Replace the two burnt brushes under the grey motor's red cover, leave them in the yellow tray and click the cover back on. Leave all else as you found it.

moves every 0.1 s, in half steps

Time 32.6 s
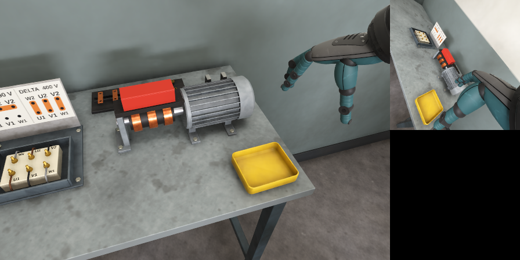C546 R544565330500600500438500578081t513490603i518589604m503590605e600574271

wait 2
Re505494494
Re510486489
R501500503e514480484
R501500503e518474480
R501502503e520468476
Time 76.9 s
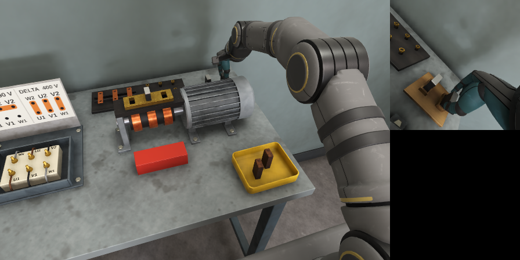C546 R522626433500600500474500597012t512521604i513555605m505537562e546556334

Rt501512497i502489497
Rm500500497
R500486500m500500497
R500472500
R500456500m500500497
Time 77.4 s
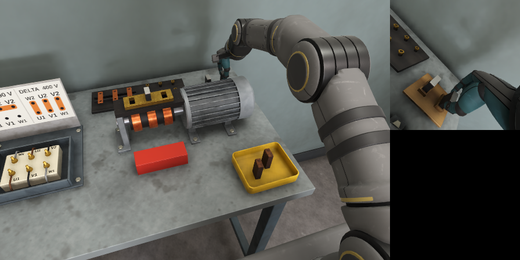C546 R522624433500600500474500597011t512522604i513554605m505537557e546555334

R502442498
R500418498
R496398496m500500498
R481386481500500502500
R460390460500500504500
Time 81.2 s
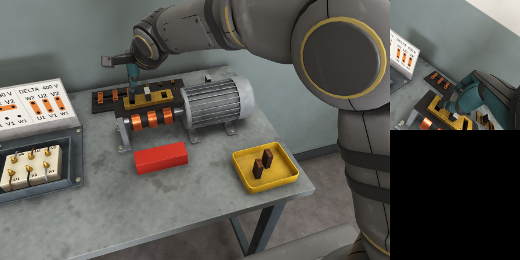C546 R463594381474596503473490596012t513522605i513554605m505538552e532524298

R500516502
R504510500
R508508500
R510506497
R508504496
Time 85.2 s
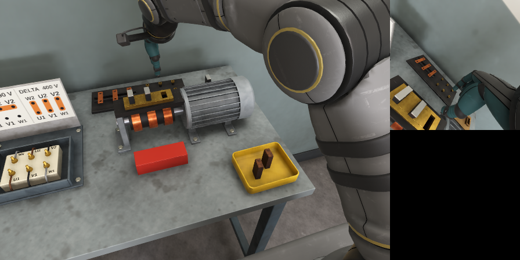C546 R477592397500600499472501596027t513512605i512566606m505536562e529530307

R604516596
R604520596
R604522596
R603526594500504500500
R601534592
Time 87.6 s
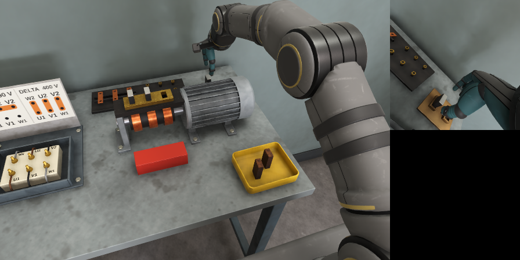C546 R510615428500600500475500597027t513512605i513566606m505536562e540550330

R495556510
R498552504
R500546502
R500530500
hold
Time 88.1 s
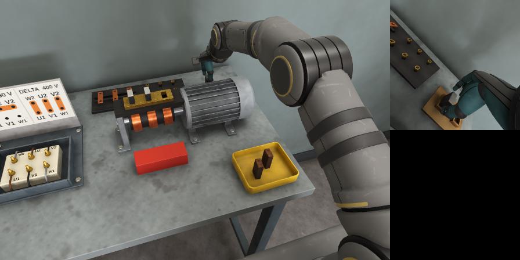C546 R509625429499600500474500597027t513512605i512566606m505536562e540555333

R500506500
hold
hold
hold
Rt500503500i500497500
Rt500505500i500495500
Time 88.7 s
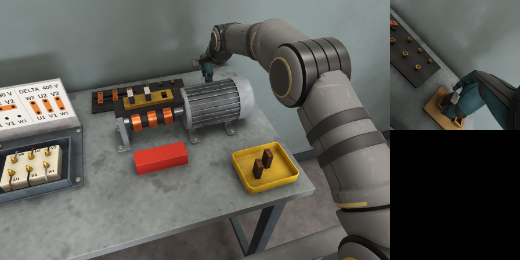C546 R509626429499600500474500597025t513513605i513565606m505536562e539555333

Rt500505500i500494500
Rt500505500i500494500
Rt500505500i500494500
Rt500504500i500493500
Rt500505500i500493500
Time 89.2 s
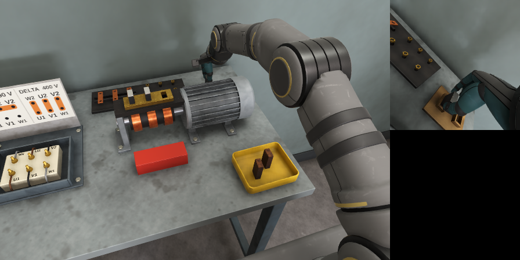C546 R509626429499600500474500597014t513520605i513556606m506536562e539555333

Rt500505500i501493500
Rt500502499i500496499
Rt500506498i501493497m500500499
R502500500t501510497i502489496m500500497
Rt501512497i502489496
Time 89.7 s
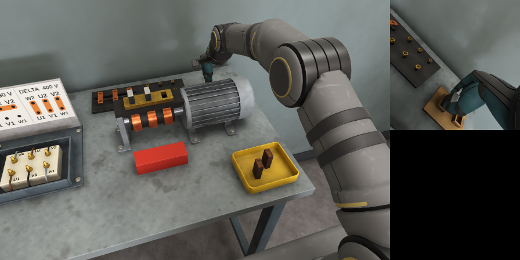C546 R509626429499600500474500597012t513521604i513554605m506536560e539555333

R502496500m500500497
R502484500m500500497
R500470500i501490497
R500454500m500500497
R500440500
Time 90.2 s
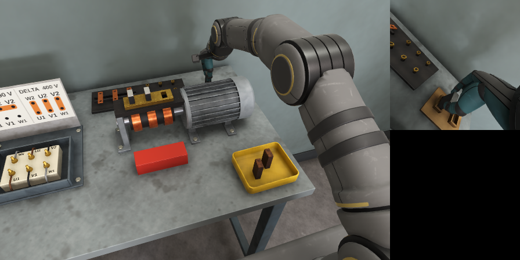C546 R509622429499600500474500597011t513521604i513554605m506536556e540554332

R500414498
R498392494m500500498
R484380473500500504500
R467384446502498508500
R451398419501498512500m500501499
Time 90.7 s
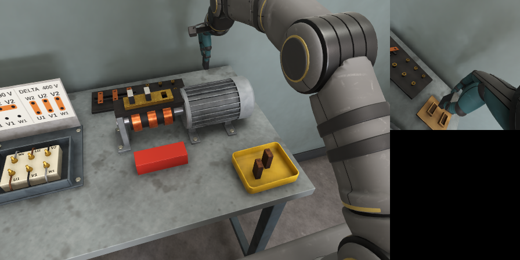C546 R506601425497600501474499597011t513521604i513554605m506536554e540545327

R440414400503498516500
R433430388503498518500
R429444382503498520500
R427454377501498520500
R425462377501498520500
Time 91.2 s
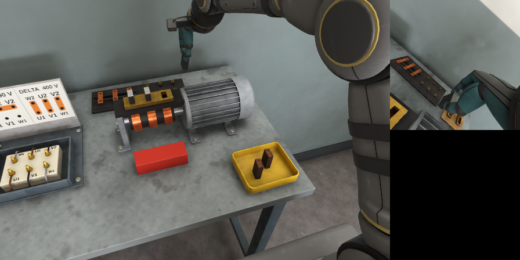C546 R491588402484599503473493596012t513521604i513554605m506537553e541527310

R427474379501498520500
R431488388501498518500
R445502409501498514500
R460512435501500510500
R478512465
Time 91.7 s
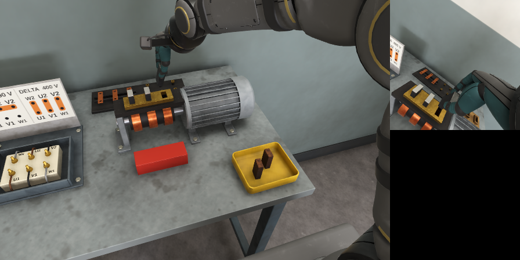C546 R479587383474597504474489596012t513521604i513554605m506537553e542520296

R491508483500500504500
hold
hold
hold
hold
R506506508498500500500
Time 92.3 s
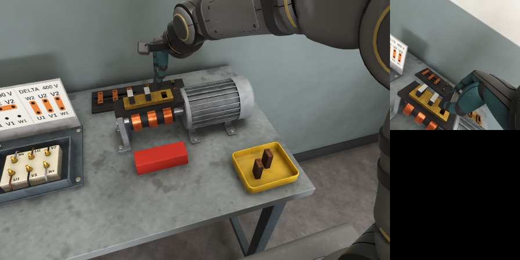C546 R479588382473596504474489596012t513521604i513554605m506537553e542519295

R511516515498500498500
R515524521
R517530521496502498500
R513530517
R509528511
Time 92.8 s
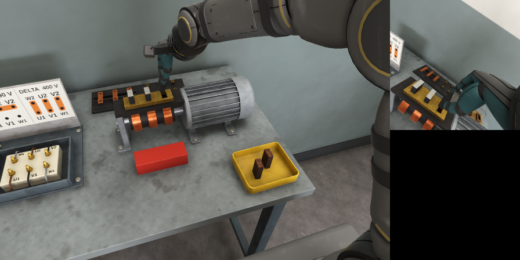C546 R481592385474597502474491596012t513521604i513554605m506537553e541521298

R506522506
R504516502
R506512502
R508508500
R510506499
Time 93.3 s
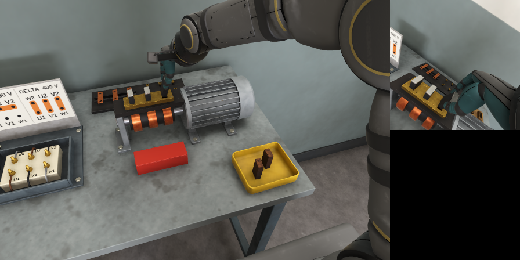C546 R482596386474597502474491596012t513521604i513554605m506537553e541521300

R508504494500500498500
R498506496499498488500
R490506499497498478500
R486508501496498472500
R486508503496498472500
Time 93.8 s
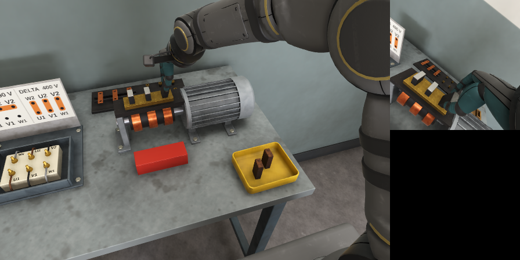C546 R481597385483598501473494596012t513521604i513554605m506537553e538522299

R488510503495498476500
R488510503497500478500
hold
hold
R500500500500500496500
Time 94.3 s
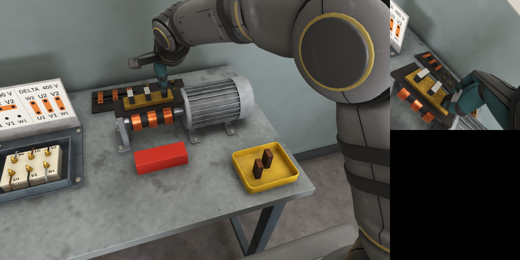C546 R479599386496600499472500596012t513521604i513554605m506537553e533525301

hold
hold
hold
R500506502498500498500
R498514502498500496500
R496520502498500494500
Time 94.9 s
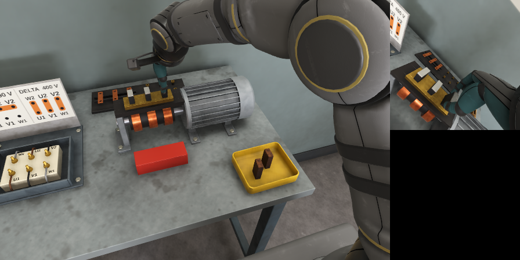C546 R479600386498600498472501596012t513521604i513554605m506537553e532525301

R496522502
R498516500500500496500
hold
hold
hold
